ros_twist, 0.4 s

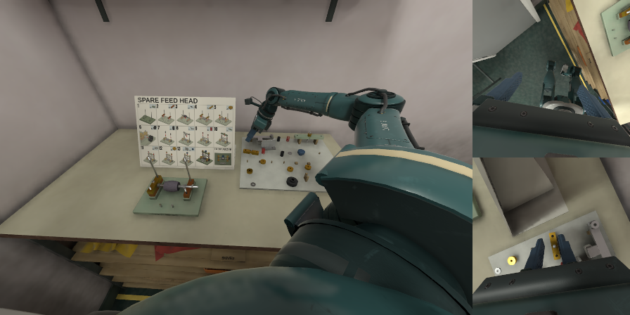R 506 -510 939, 36 25 -90, 55 -83 -1, 29. L 305 177 1164, 0 0 -100, 0 -100 0, 110. Base. Head -42 40. Camera 93 -57 1328, 57 -51 -64, -67 -74 0

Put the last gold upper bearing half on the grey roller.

right_twist: {linear: {x: -0.002, y: -0.002, z: -0.008}, angular: {x: 0.00, y: 0.00, z: 0.00}}
right_gripper: {position: 0.029}
left_twist: {linear: {x: 0.000, y: 0.000, z: 0.000}, angular: {x: 0.00, y: 0.00, z: 0.00}}
left_gripper: {position: 0.110}
cmd_vel: {linear: {x: 0.000, y: 0.000}, angular: {z: 0.000}}
head: {pan: 0.00, tilt: 0.00}
